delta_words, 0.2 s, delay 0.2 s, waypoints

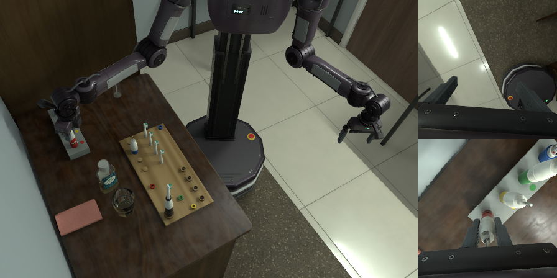R -443 1151 840, -13 99 3, 17 -1 98, 26. L 661 1149 869, 0 100 0, -100 0 -4, 110. Base. Camera 1256, 6 80 59, 100 -7 0

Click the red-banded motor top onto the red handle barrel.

R down 4 tipaway 0 close 12 L right 1 tipaway 0 B500500500
